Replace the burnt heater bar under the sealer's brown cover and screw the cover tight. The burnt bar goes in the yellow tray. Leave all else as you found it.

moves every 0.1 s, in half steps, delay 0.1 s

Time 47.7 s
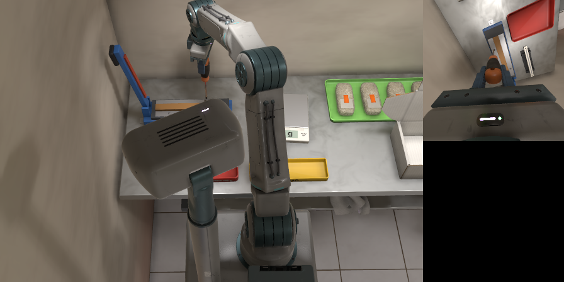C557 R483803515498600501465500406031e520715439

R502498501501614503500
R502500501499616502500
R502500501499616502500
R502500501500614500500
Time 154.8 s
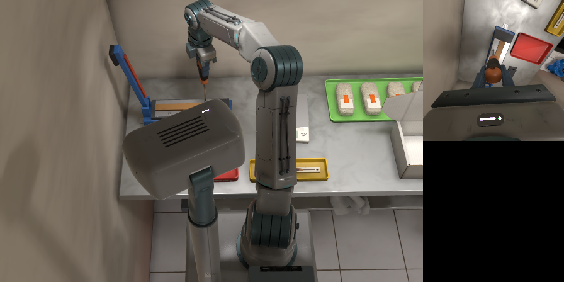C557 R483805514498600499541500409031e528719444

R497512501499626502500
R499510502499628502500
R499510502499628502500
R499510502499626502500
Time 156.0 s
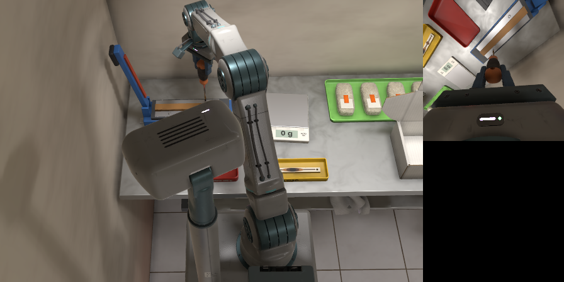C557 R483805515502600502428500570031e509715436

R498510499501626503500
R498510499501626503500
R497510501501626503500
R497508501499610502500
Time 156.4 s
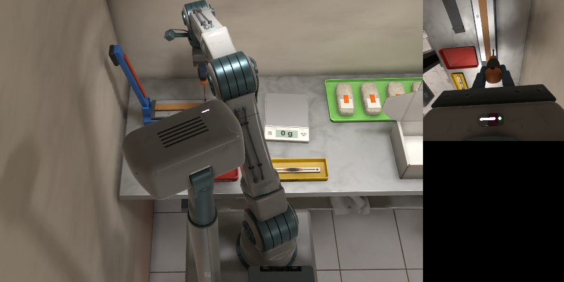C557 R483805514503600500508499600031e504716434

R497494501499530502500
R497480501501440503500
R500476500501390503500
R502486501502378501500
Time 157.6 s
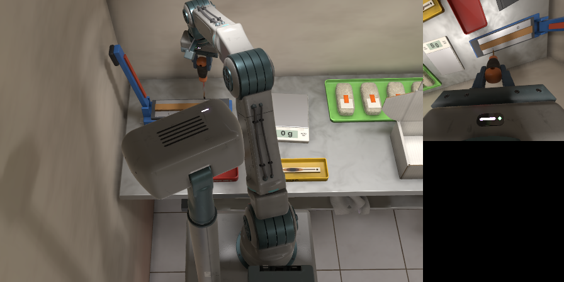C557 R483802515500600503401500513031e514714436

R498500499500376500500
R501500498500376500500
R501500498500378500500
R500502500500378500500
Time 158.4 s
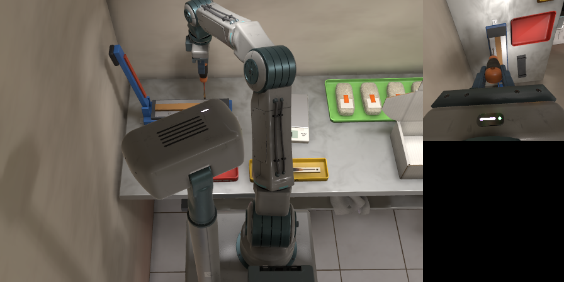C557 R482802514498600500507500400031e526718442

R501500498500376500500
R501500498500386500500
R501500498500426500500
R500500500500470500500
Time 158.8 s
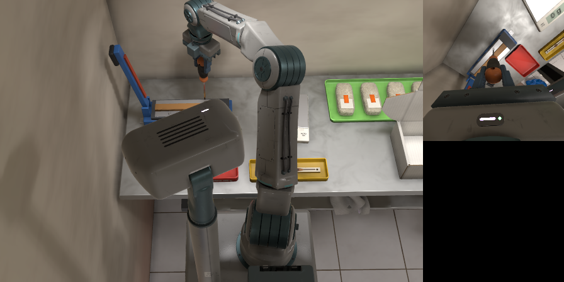C557 R482802514499600498580500440031e532721445

hold
R500500500
hold
hold
R500506500
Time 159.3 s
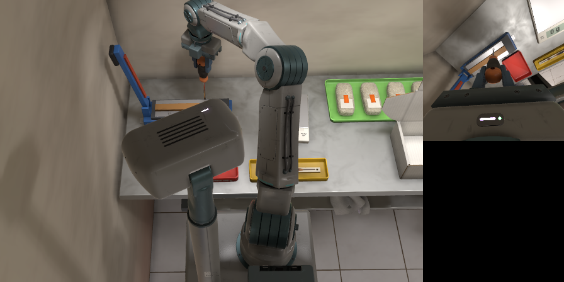C557 R483802514499600498587500452031e532721446

R500514500
R500520500
R500520500500508500500
R498514499500548500500
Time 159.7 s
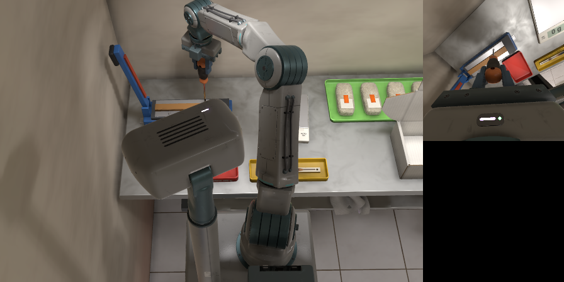C557 R483805514499600498587500451031e532722446

R497512501500594500500
R496512503499618502500
R499512502499624502500
R499512502499626502500
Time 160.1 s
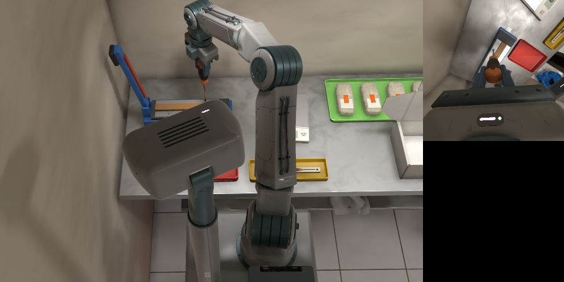C557 R482805514499600499550500413031e528720444

R499512502499626502500
R497512501499624502500
R497512501499624502500
R497512501499626502500
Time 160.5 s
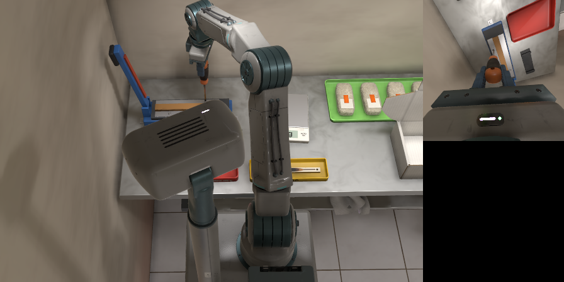C557 R483805515498600501465500406031e522717441

R499512502499626502500
R499512502499624502500
R499512502501624503500
R498512499501626503500
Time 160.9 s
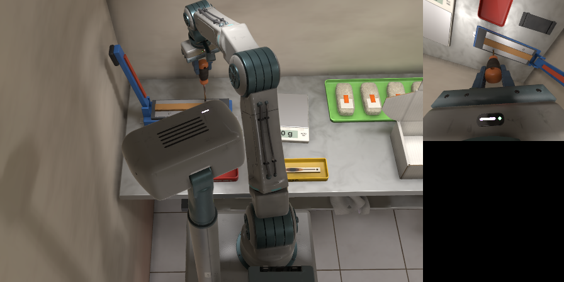C557 R483805515500600502410501457031e516716438

R498512499501626503500
R498512499500626504500
R497512501500626504500
R497512501500624504500
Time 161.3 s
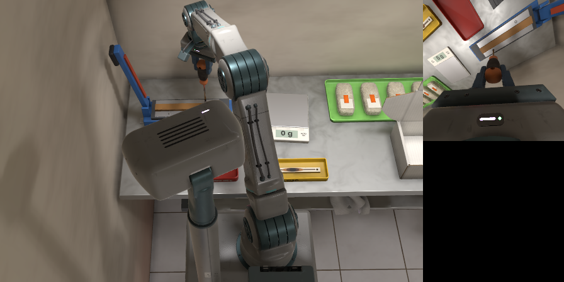C557 R483805515502600502415501552031e510715436

R497512501501624503500
R496512498501626503500
R496512498501626503500
R496512500500626504500
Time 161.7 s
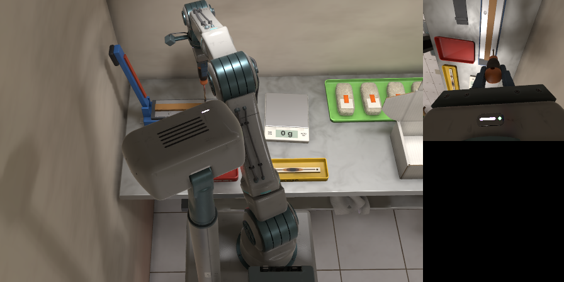C557 R483805514503600500486500599031e504716435

R496508500500610504500
R496494500501530503500
R497482501501444503500
R499484502501396503500
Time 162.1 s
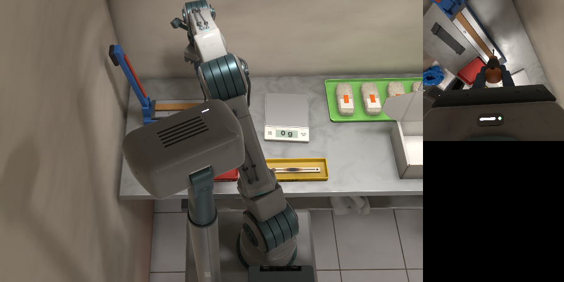C557 R483805514503600499548499588031e499717434

R504496502500386500500e533494509
R499506502500384500500
R499504502500386500500
R502500501501386498500
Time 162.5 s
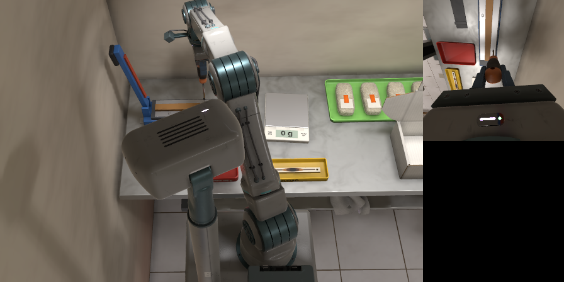C557 R483804515502600501472500596031e506715434

R500498500501386498500
R499500502500384500500
R500500500498384499500
R500500500501384498500
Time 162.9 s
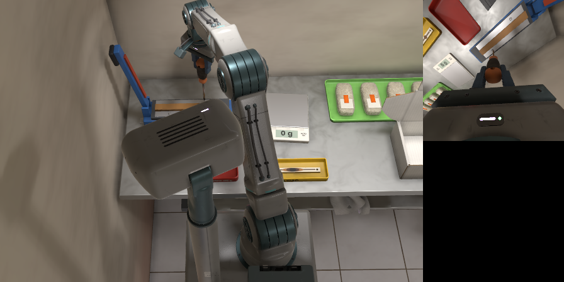C557 R483804515500600502411500545031e511715436

R498500499501386498500
R498500499500386500500
R500500500498384499500
R500500500500384500500
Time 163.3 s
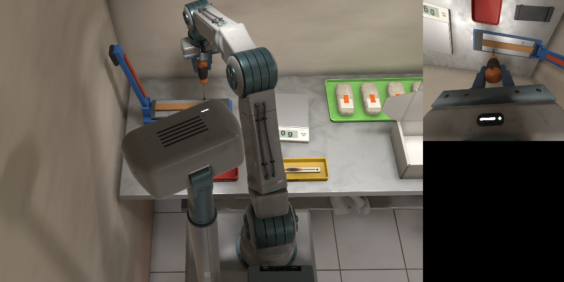C557 R482804515499600502406500466031e516715437

R499500497500386500500
R501500498501386498500
R501500498501384498500
R501500498500384500500
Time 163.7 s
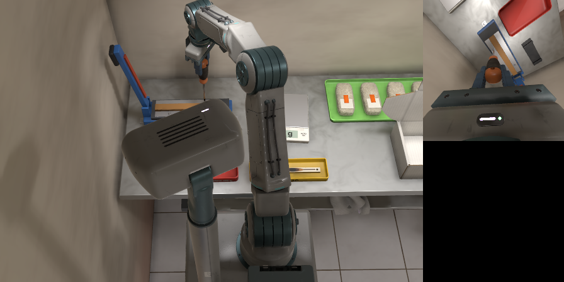C557 R482804515498600501461500408031e521716440

R501500498500384500500e533514518
R500500500500386500500
R501500498500386500500
R501504498500386500500
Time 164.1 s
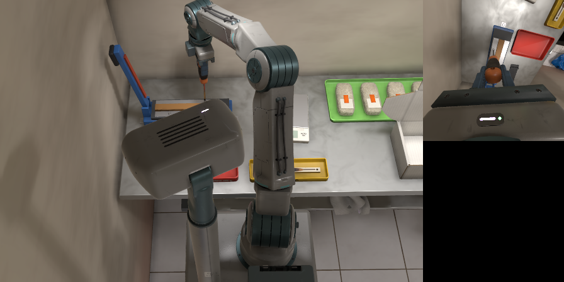C557 R482804514498600499532500405031e528719443

R503506499500394500500
R502512501500440500500
R500516500500496500500
R498514499500554500500
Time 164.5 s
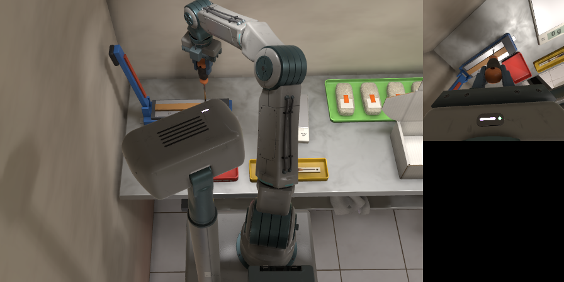C557 R483805514499600498589500455031e532722446

R497514501500596500500
R497514501499616502500
R497514501499620502500
R497512501499620502500
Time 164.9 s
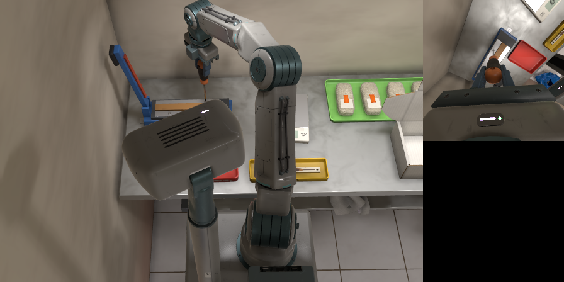C557 R482805514499600499553500415031e528719444

R496512503499620502500
R499512502499620502500
R499512502501620503500
R499512502501618503500
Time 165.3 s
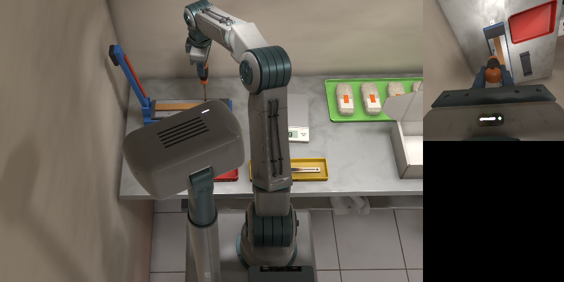C557 R482805515499600501472500404031e522717441

R497512501501618503500
R497512501501620503500
R499512502501620503500
R499512502500620504500
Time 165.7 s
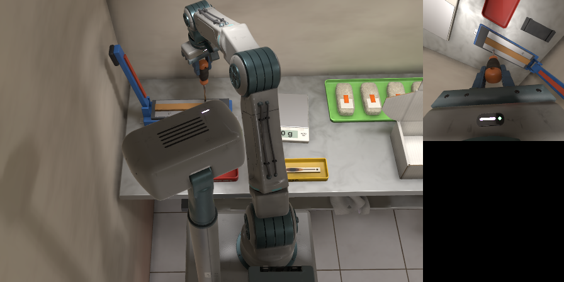C557 R483805515500600502410501456031e516716438

R499512502500620504500
R497512501501620503500
R497512501501620503500
R497512501501620503500
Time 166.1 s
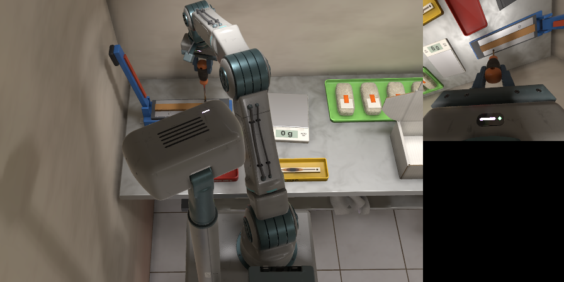C557 R483806515501600502404501527031e510715436

R498512499500622504500
R498512499501622503500
R498512499501614503500
R497512501501576503500
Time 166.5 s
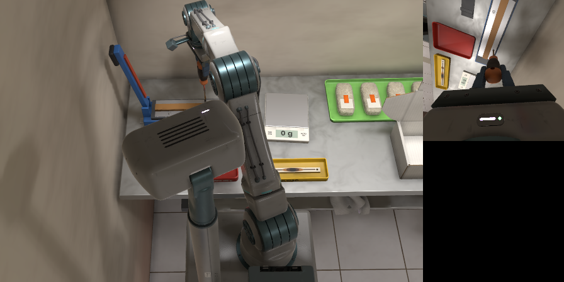C557 R483806515503600501464500593031e505716435

R497512501501536503500
hold
hold
R497492501501500503500
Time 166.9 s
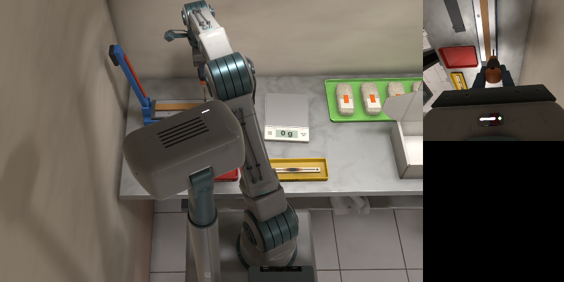C557 R483806514503600500495500600031e503716434

R497474501501488503500
R494462499499458502500
R492462494500426500500
R486468493500404500500
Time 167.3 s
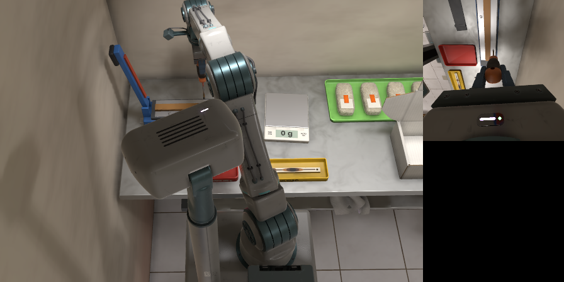C557 R483803515502600500488500599031e504715433

R479470492501394498500
R476474491501390498500
R473480487499388497500
R469484485499388497500
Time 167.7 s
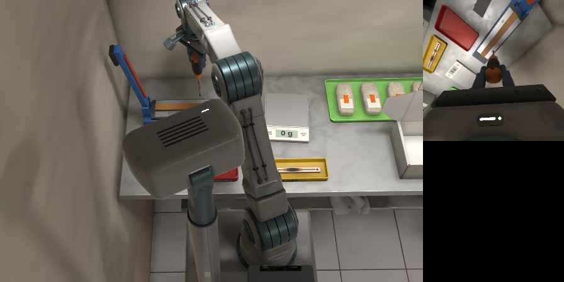C557 R479795513502600502421500561031e507713432

R468486484501390498500
R465490485500390500500
R465494485500390500500
R465498485501388498500
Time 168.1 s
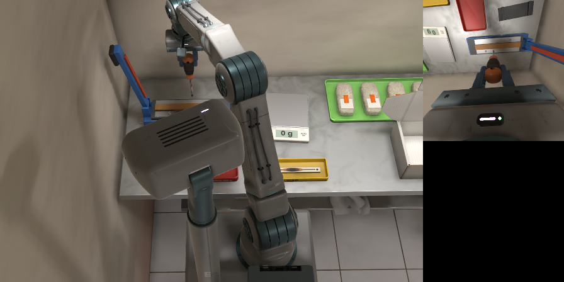C557 R472793510501600503401501487031e510712431

R466500484503388499500
R464502483500390500500e515504511
R466506484500390500500e515506516
R467512486500390500500e512508517
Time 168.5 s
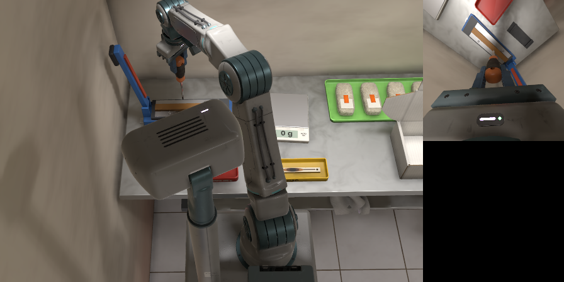C557 R464792506498600503440501420031e512712432

R468516484502388501500e509510518
R469520485502388501500e509514522
R475522488502392501500e510516525
R480524491500402500500
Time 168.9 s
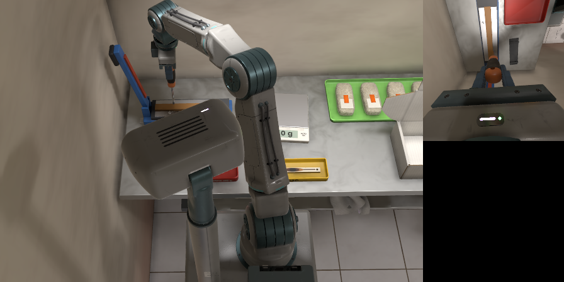C557 R458795504496600502506502400031e514714436

R486524493500416500500
R491518496500438500500
R497512496500460500500
R499506497500478500500
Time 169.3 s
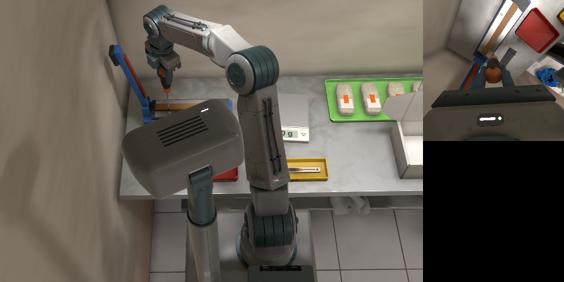C557 R454800502495600499566502425031e516718441

R501502498500490500500
R500500500
hold
hold
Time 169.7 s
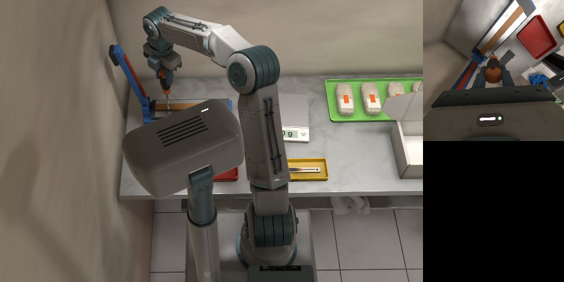C557 R454801502496600498576502435031e516718442

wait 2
R498504504501500498500
R496510505503500495500
R496512505
R497512501
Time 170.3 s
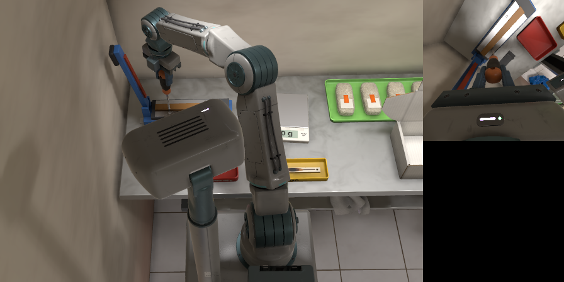C557 R453802502498600499576501435031e515719442

R502516501
R502520501500508500500
R499514502500544500500
R499514502500586500500
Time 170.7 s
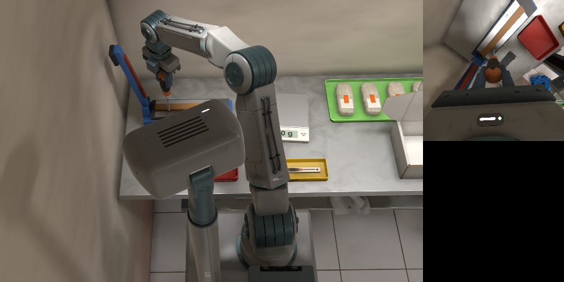C557 R453804502498600499573501431031e514720443

R499514502500610500500
R499514502498616499500
R499514502497616501500
R501514503497616501500
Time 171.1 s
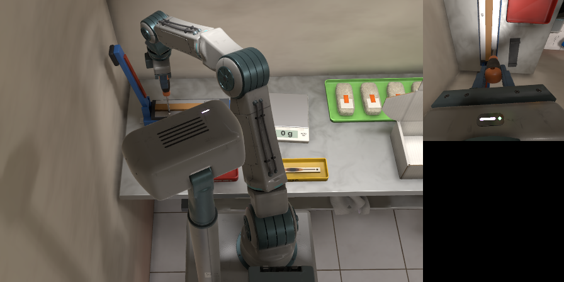C557 R453804503498600500505500400031e510718440

R500514500497616501500
R500514500497616501500
R500514500497616501500
R500514500497616501500
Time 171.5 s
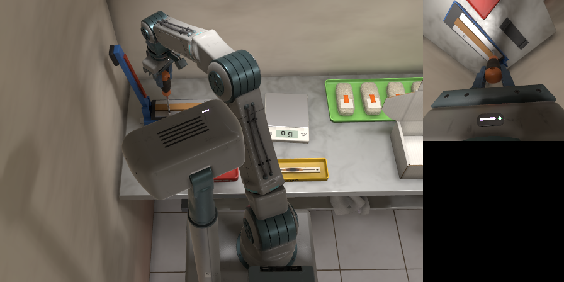C557 R454805503498600501431500428031e505716436

R498514499496616500500
R498514499496616500500
R498512499497616501500
R498512499496616503500
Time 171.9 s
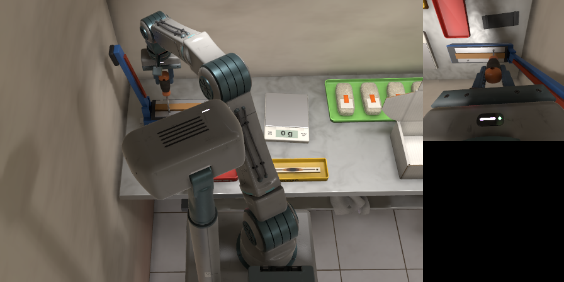C557 R454805503500600501400500501031e500716433

R498512499496616503500
R498512499496616503500
R497512496498616504500
R497512496498616504500
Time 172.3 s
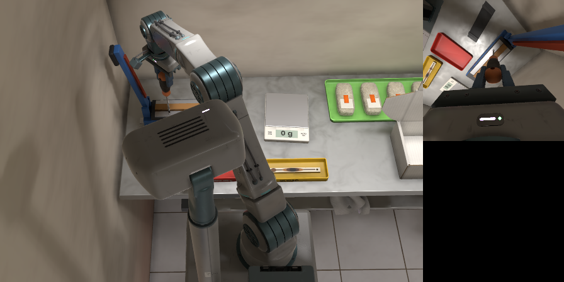C557 R454805503500600501425500566031e496716431

R496512498498616504500
R494512499496616503500
R494512499498616504500
R495510497498600504500
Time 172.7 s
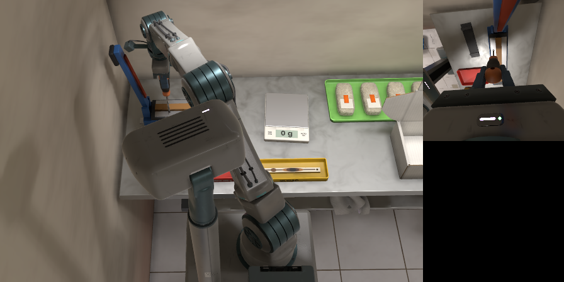C557 R454805503501600499508501600031e491717428

R496496500501522503500
R496482500501436503500
R497480501501386503500
R504488502502378501500
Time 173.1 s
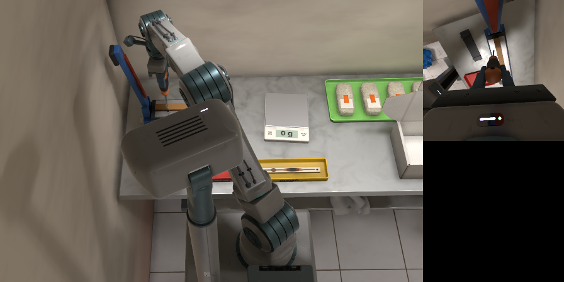C557 R454803503500600500505500600031e490716427

R501496503503376499500
R499500502503376499500
R500500500503376499500
R500500500503378499500
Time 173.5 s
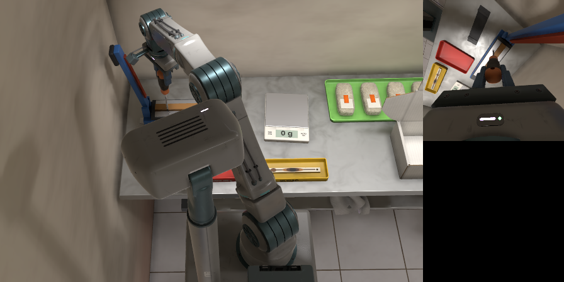C557 R454802503499600501434499575031e495715429

R500500500501378498500
R500500500501376498500
R500500500501376498500
R500500500502376501500
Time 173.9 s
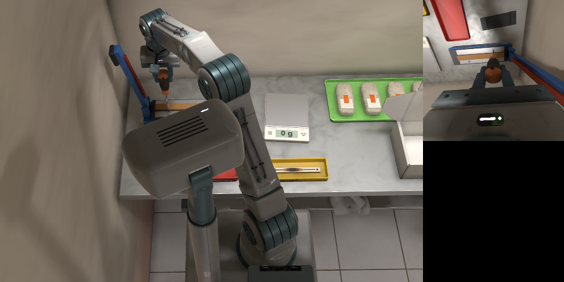C557 R454802503499600501400499497031e500715432

R498500499502378501500
R500500500503378499500
R501500498503376499500
R501500498503376499500
